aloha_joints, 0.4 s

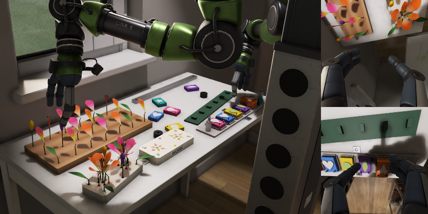R joints 47 -16 94 23 -111 37, 246 -341 77, -1 0 -100, 14 -99 0, 63, tips 0 -41 145, 12 40 147, -12 40 147. L joints 30 -14 117 -32 -112 -56, 317 422 222, 24 14 -96, -92 35 -18, 64, tips 0 41 146, 12 -40 147, -12 -40 147. Torso joints 789. Base. Camera -373 859 608, 59 -69 -43, -75 -66 4
[0.531, -0.246, 2.047, -0.557, -1.954, -0.971, 0.51, 0.000, 0.041, 0.146, 0.012, -0.040, 0.147, -0.012, -0.040, 0.147, 0.817, -0.278, 1.635, 0.396, -1.932, 0.643, 0.50, 0.000, -0.041, 0.145, 0.012, 0.040, 0.147, -0.012, 0.040, 0.147, 0.789, 0.000, 0.000, 0.000]

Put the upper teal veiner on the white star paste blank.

[0.531, -0.246, 2.046, -0.557, -1.954, -0.971, 0.51, 0.000, 0.041, 0.146, 0.012, -0.039, 0.147, -0.012, -0.040, 0.147, 0.320, -0.136, 1.529, 0.446, -1.938, 0.722, 0.50, 0.000, -0.041, 0.145, 0.012, 0.040, 0.147, -0.012, 0.040, 0.147, 0.789, 0.000, 0.000, 0.000]
